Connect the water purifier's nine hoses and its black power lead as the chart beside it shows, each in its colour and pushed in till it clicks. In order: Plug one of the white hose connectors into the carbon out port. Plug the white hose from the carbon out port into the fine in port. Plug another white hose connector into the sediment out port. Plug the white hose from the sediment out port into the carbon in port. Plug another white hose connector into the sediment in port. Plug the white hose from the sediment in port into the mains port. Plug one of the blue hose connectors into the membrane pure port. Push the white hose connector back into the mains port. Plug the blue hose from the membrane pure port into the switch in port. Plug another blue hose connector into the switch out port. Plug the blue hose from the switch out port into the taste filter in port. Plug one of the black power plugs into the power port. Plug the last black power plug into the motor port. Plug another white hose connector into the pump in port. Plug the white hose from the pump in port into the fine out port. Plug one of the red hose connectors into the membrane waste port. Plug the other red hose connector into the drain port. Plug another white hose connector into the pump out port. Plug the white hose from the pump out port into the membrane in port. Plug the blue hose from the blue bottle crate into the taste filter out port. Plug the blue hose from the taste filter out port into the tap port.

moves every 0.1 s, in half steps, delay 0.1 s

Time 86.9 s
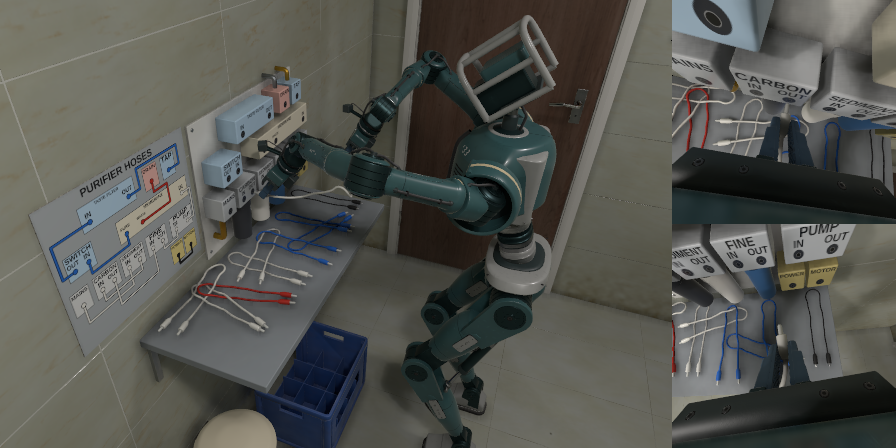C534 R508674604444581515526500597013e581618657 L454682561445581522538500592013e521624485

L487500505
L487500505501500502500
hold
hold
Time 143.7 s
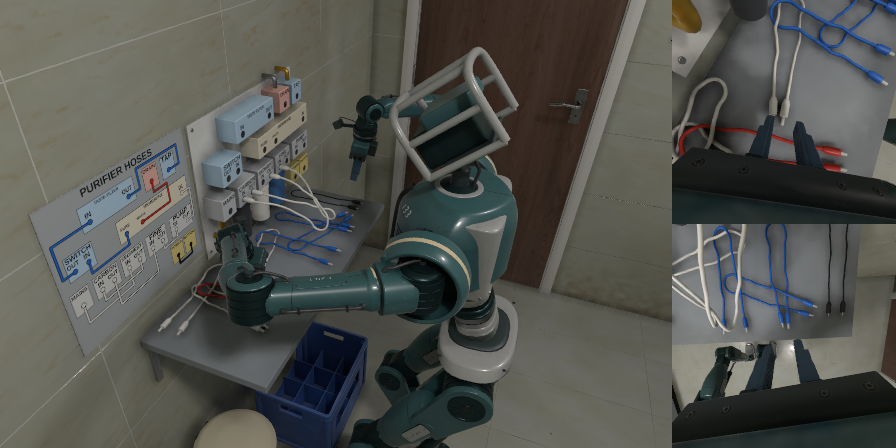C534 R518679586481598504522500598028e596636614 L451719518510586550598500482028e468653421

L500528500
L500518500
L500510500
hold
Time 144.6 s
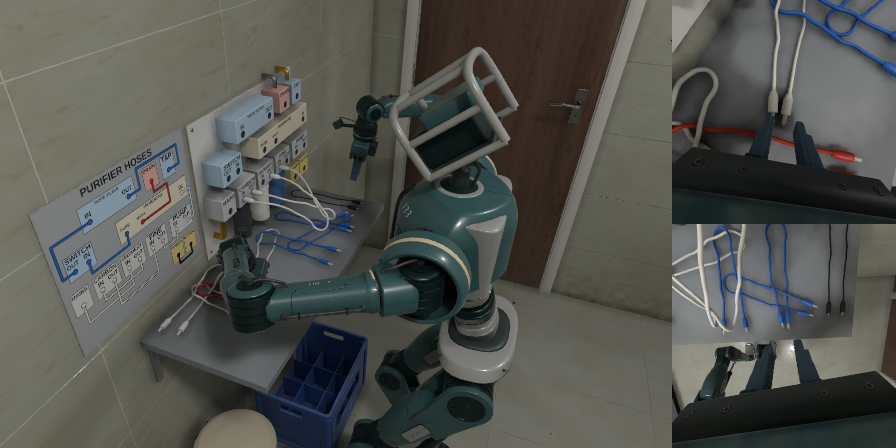C534 R518679586481598504522500598028e596636614 L451726518509585551598500483024e468657421

L511504500497498499500
L513510499
L508512499
L504516499
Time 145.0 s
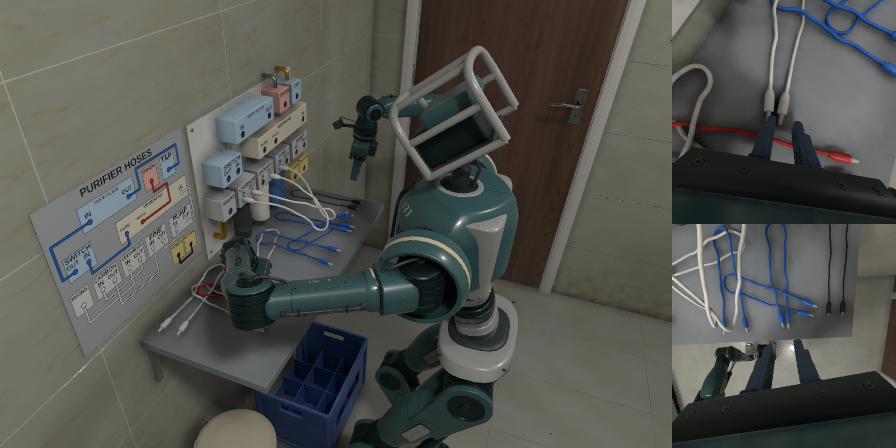C534 R518679586481598504522500598028e596636614 L453727518509586550599500484024e468657422

L500514500
L500510500
L500506500
L496506501500500500476
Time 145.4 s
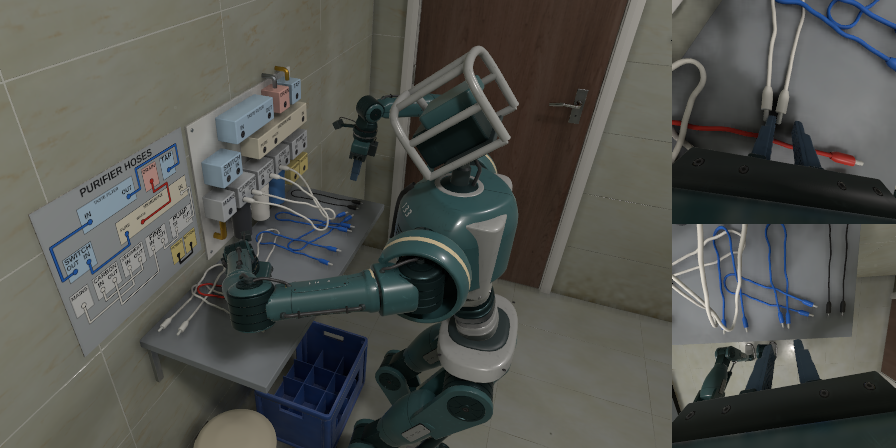C534 R518679586481598504522500598028e596636614 L453729518509586550599500484024e468658422

L490506502
L486506503
hold
hold
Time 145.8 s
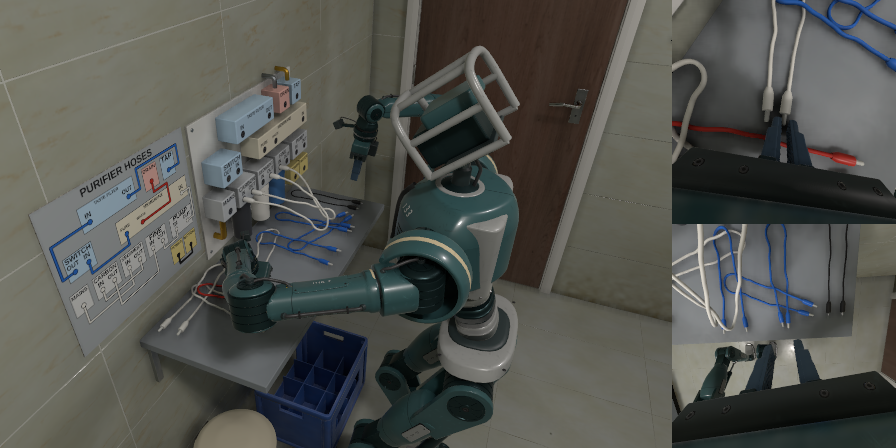C534 R519679586481598504522500598028e596636614 L452729518509586550599499483005e468658422

hold
L501500497
L505494496
L513484495
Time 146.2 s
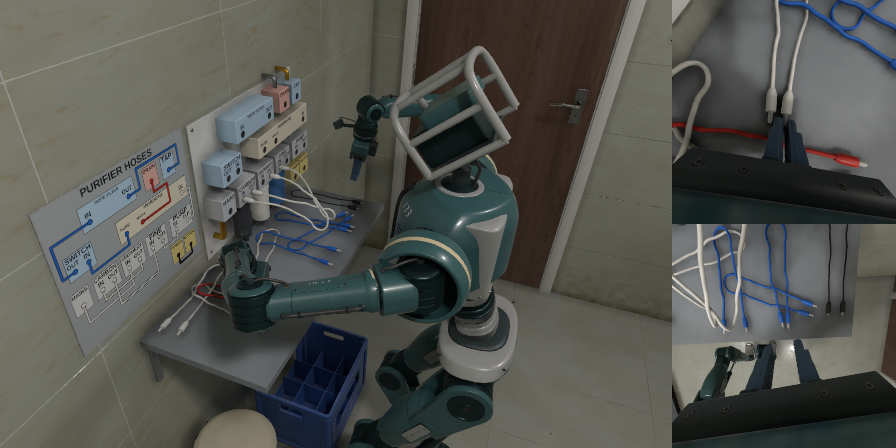C534 R518679586481598504522500598028e596636614 L452729518509586550599500484005e468658422

L517474493
L515478494
L507488497
hold
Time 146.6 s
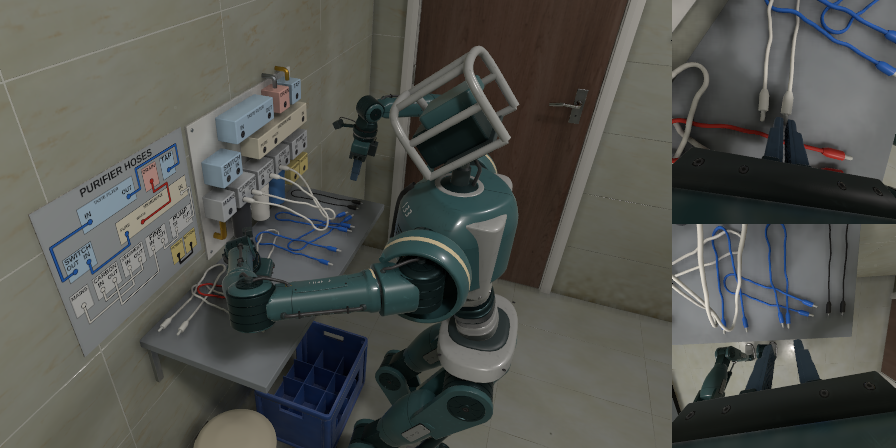C534 R518679586481598504522500598028e596636614 L455725517509586550599500484005e468655420

hold
hold
hold
hold
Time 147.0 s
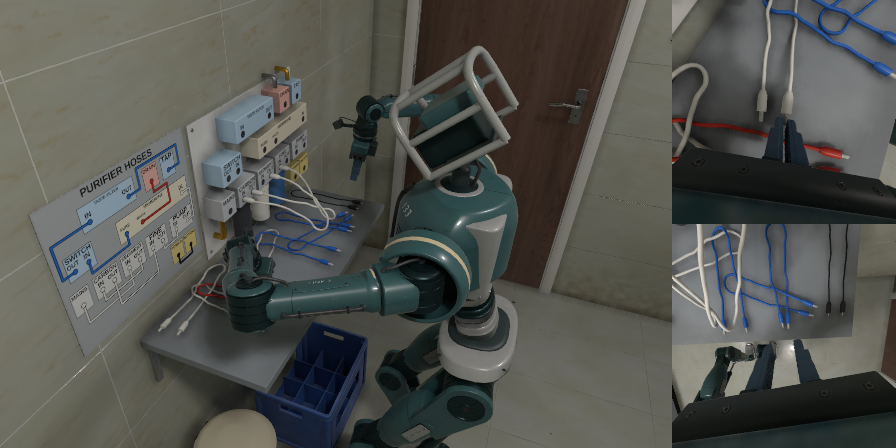C534 R518679586481598504522500598028e596636614 L455725517509586550599500484005e468655420

R499498498 L502500499
R499494492501494502500 L513500495e499488498
R495486483501486504500 L528498489
R491478473501480504500 L543496485
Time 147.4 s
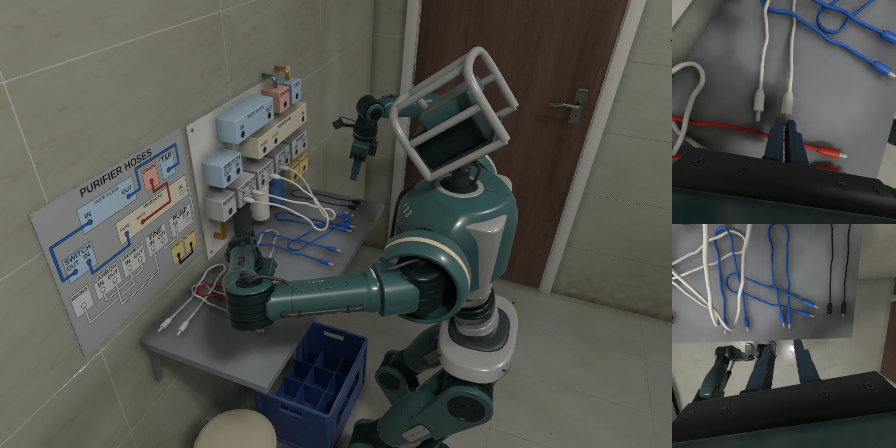C534 R518678584480598503517500599028e596635613 L458725516508586550599500484005e468653418

R489474466500476506500 L552496484500502500500
R487470458499470509500 L559494481
R486468454500466511500 L567494480
R485468452499466509500 L569492479499502498500
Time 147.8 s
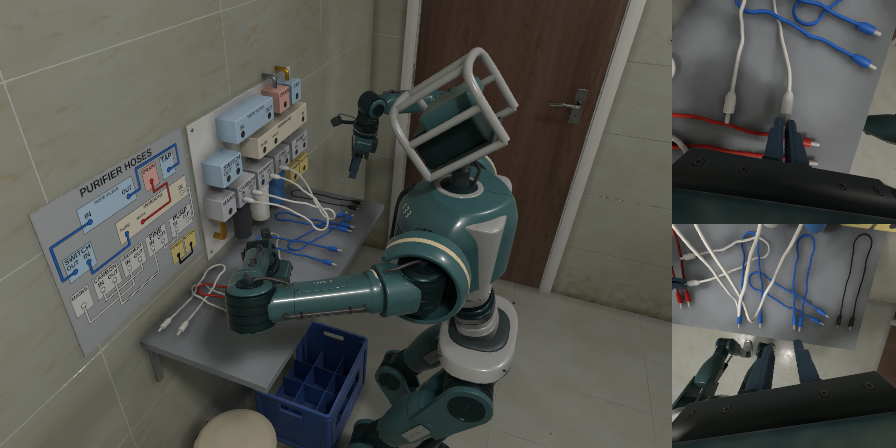C534 R515671576474597499496500600028e593632613 L471723512509586550599500483005e469651413

R485472452497466510500e488480496 L569488479e507480484
R485478452497464510500e490480496 L567486480498504501500
R486480449496464510500e488484496 L569480483
R486484449496466510500e486488497 L568476486
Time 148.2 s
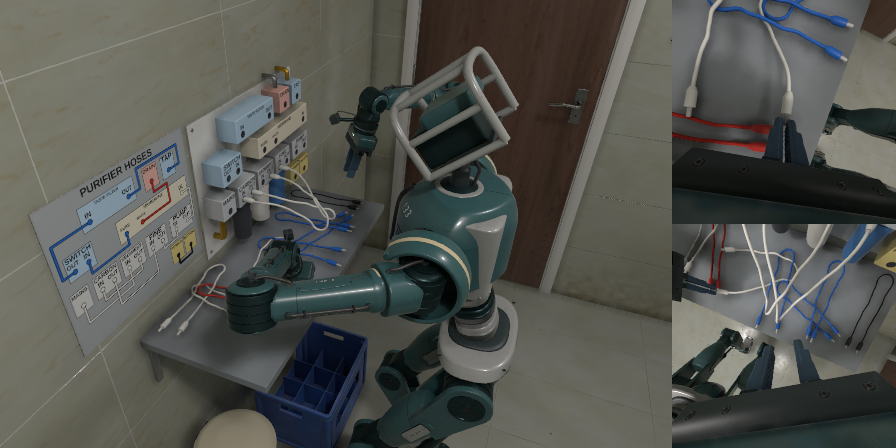C534 R512666565468594490470500595028e591627612 L485720508509586549598500481005e470647411

R486488449495466509500e484490498 L563470490499502498500
R487494451495464509500e484492498 L554468496499504498500
R487500451493464509500 L543466500500504500500
R486506449493466509500 L530472501500504500500
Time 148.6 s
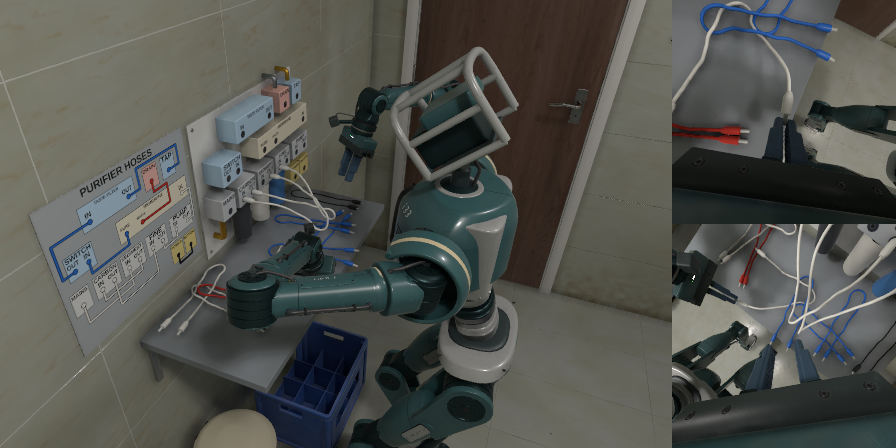C534 R510664554466592478446500584028e587626611 L497713506510587549598500480005e470643411

R488512449493466509500 L522478502
R490520448492464507500 L513488501
R491528450492464507500 L507494501
R491536450491466506500 L503496501
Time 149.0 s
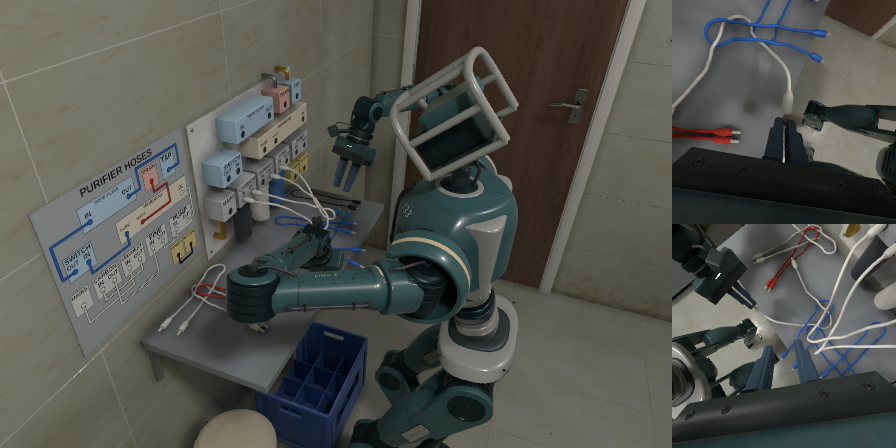C534 R508667544468589467428500570028e583626611 L500710506511587549598500479005e470642412

R491542450491466506500e465506499
R490548448491464506500e459508499
R491550450490464506500e456514498
R491550450489466504500
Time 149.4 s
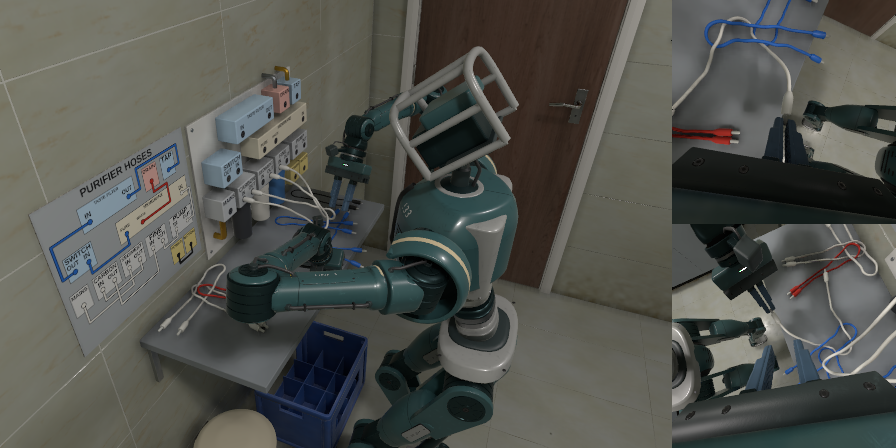C534 R506677533474585454413500549028e574627611 L500710507511587549598500479005e470641412

R492550447489466504500
R487546441491470504500
R483542440494478502500
R482532449496486501500
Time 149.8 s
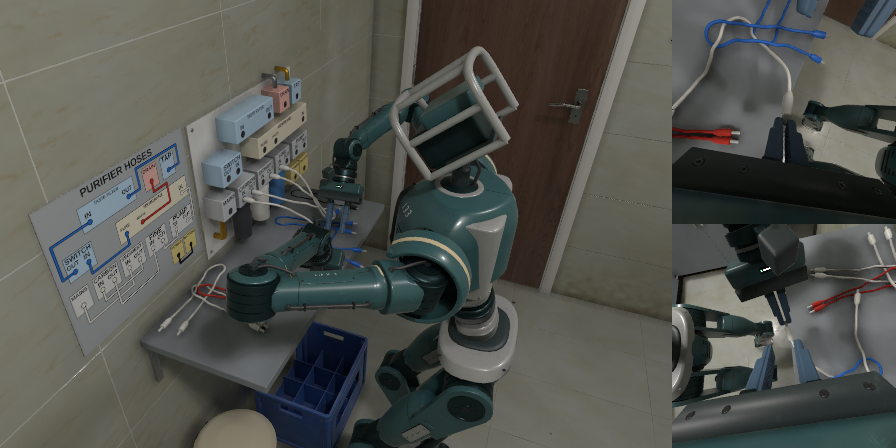C534 R503687521484581444404500527028e562632609 L500710507511587549598500479005e470641412

R486522465496492501500e458502482
R492512480498496501500
R496506489
hold
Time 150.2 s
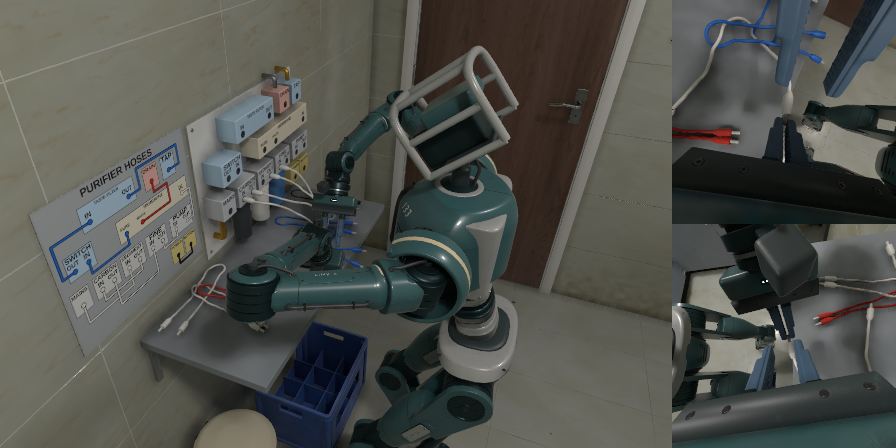C534 R501691514487580442402500522028e552633605 L500710507511587549598500479005e470641412

hold
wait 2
R498514501500498500500
R496530500500494500500
R496544500500492500500
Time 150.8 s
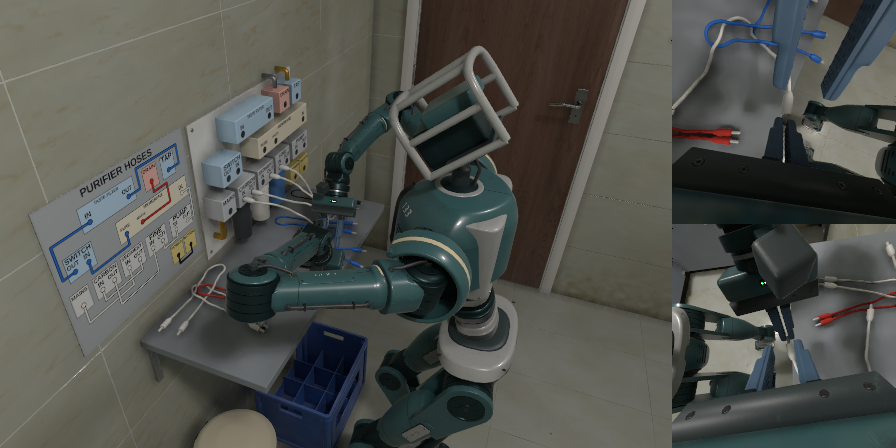C534 R500693514487580442402500521028e551633605 L500710507511587549598500479005e470641412

R494546500498494501500
R496540501498496501500
R498532501500498500500
R500520500
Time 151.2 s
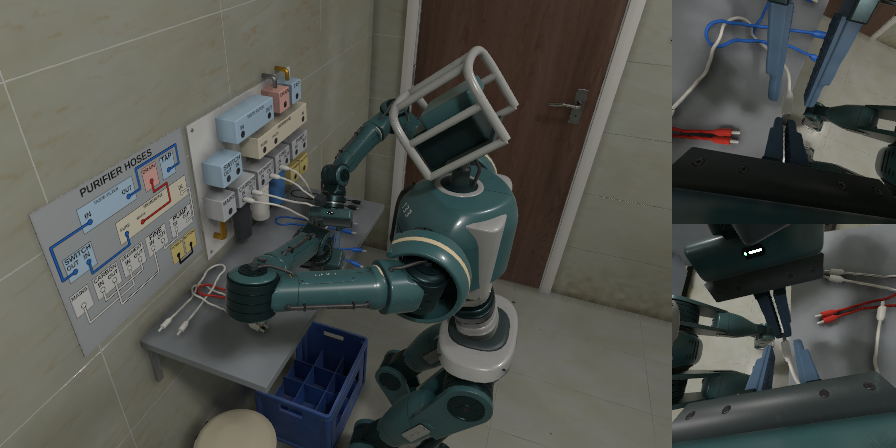C534 R499702514490580440401500517028e548639605 L500710507511587549598500479005e470641412

R500510500
hold
hold
hold
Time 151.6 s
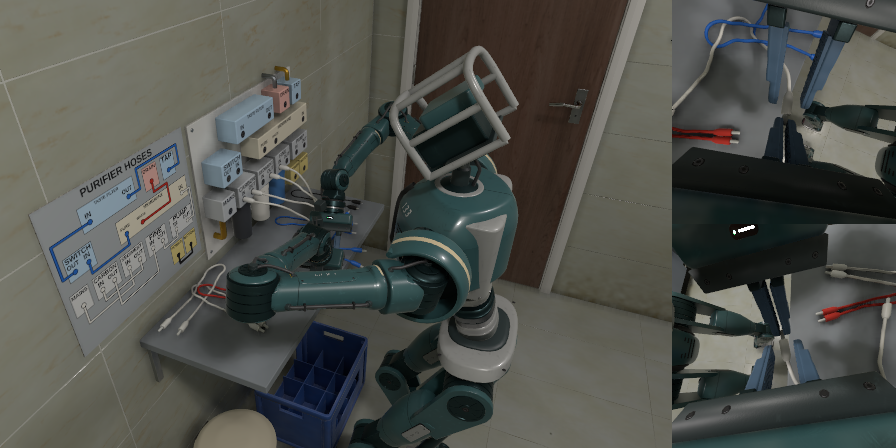C534 R499705514490580441401500517028e547641605 L500710507511587549598500479005e470641412

R499508498496498500500
R498514494494498500500e498512501
R496518495494500500500e495510498
R499518496
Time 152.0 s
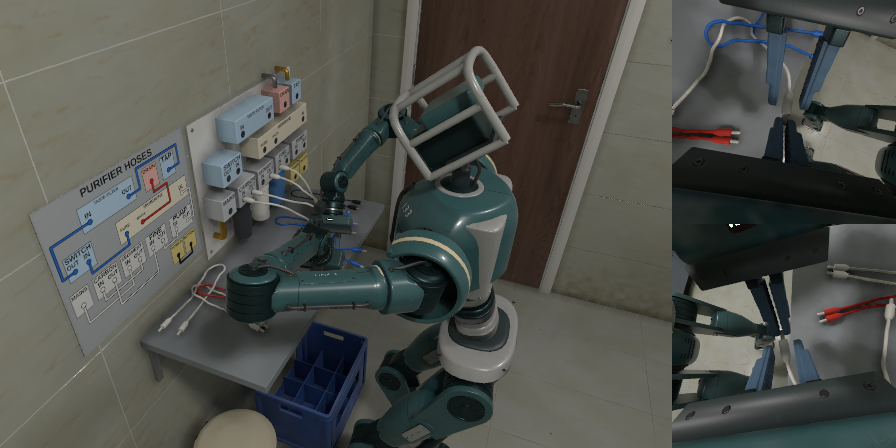C534 R499706514490578439401500516028e547642605 L500710507511587549598500479005e470641412

R499518498498500501500
R499514498498500501500
hold
R500502500
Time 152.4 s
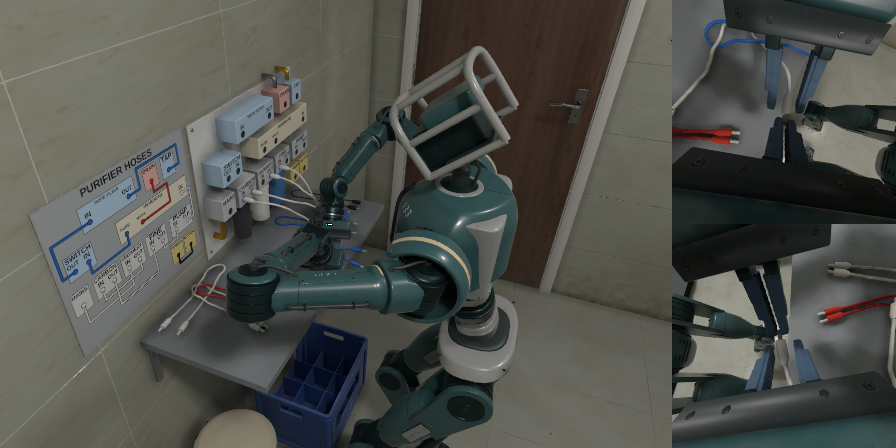C534 R498710513490577437401500516028e546645605 L500710507511587549598500479005e470641412

R500500500500500500472
hold
hold
hold
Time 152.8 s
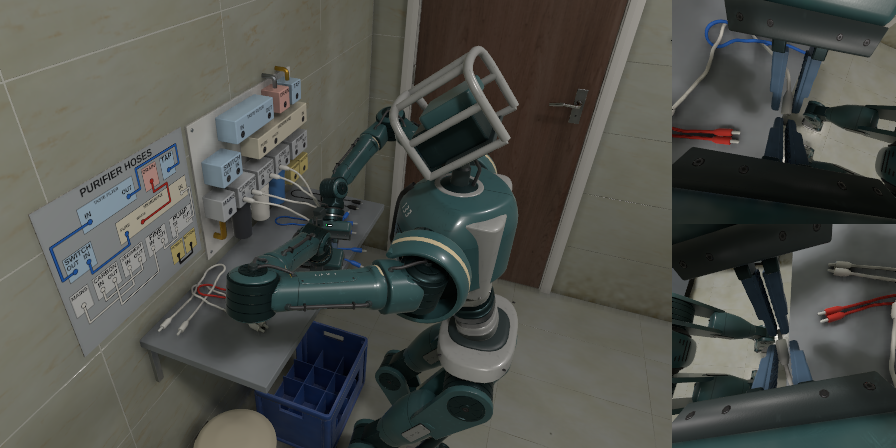C534 R498710513490577437401500516014e546645605 L500710507511587549598500479005e470641412

hold
hold
hold
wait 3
L500500500500500500523
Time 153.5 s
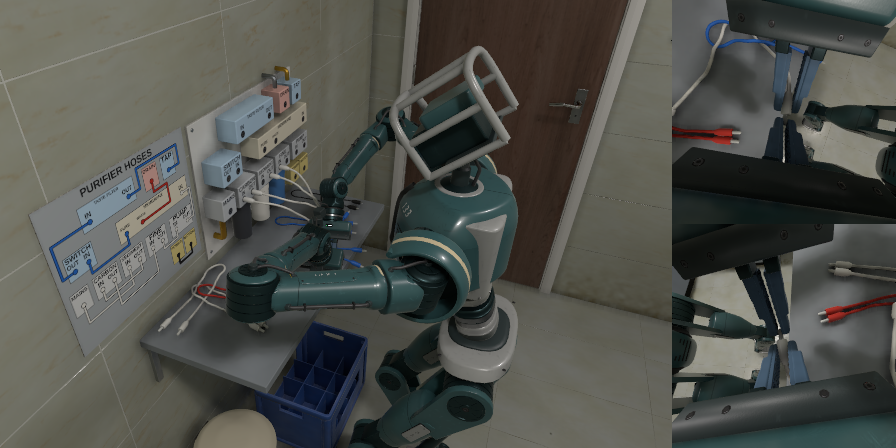C534 R498710513490577437401500516013e546645605 L500710507510587549598500479005e470641412

hold
L499500498
L497498497
L494488485498496501500
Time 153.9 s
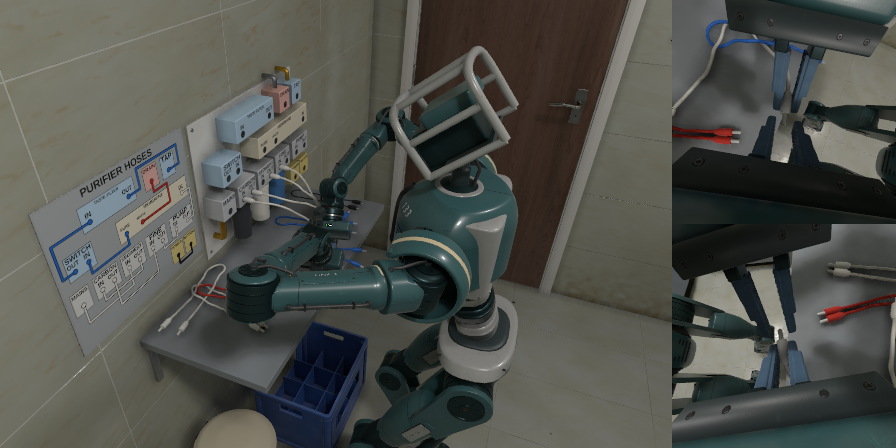C534 R498710513490577437401500516013e546645605 L500710506510587549598500479028e470641411

L489476472498494501500
L485466457496490500500
L482462449494488500500
L474464452492482501500
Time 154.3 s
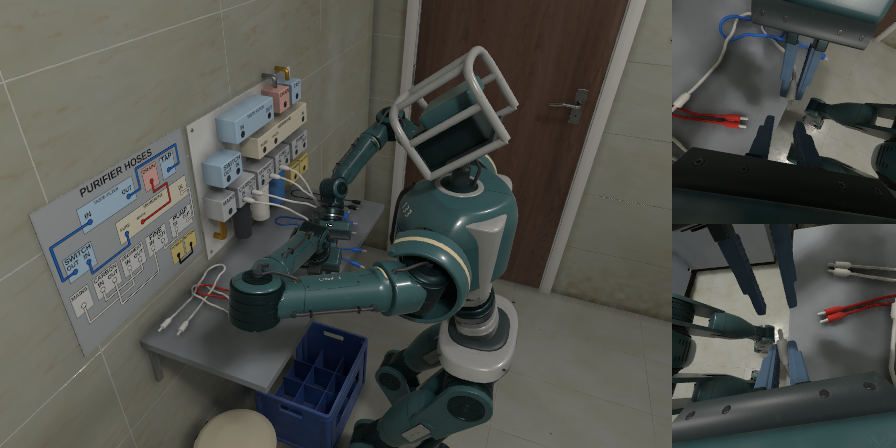C534 R498710513490577437401500516013e546645605 L497703498507588547599500486028e474638401

L468472457487474501500
L464484469485468500500
L465496482485466500500
L464502486484466498500e498478518
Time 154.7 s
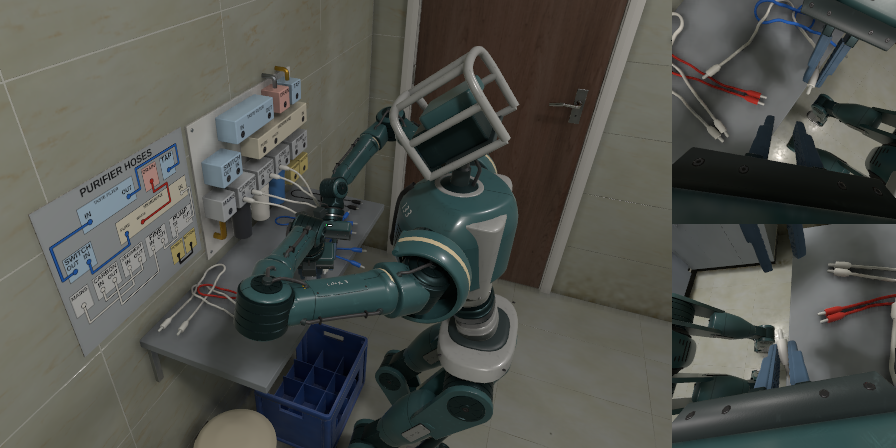C534 R498710513490577437401500516013e546645605 L490699491499592540600500504028e477635397

L464500486484466498500
L466500485484464498500
L466500485483464496500
L466500485484466493500
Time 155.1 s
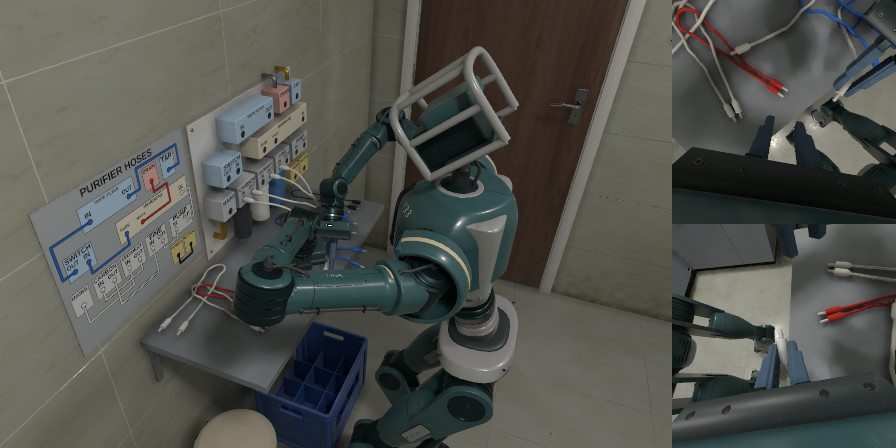C534 R498710513490577437401500516013e546645605 L483700488492596527595500530028e477631400

L466500485486466493500
L468500485486464493500
L468500485486466493500
L469500487486466493500
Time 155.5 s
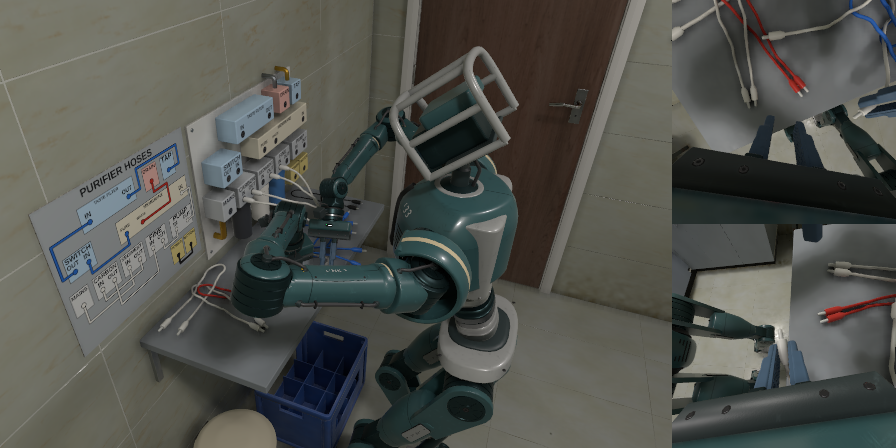C534 R498710513490577437401500516013e546645605 L476700485492599514584499554028e476630403

L469500487487466490500e498490516
L471502486489466489500e499490513
L473500487489468489500
Re503520503 L484500491493480492500
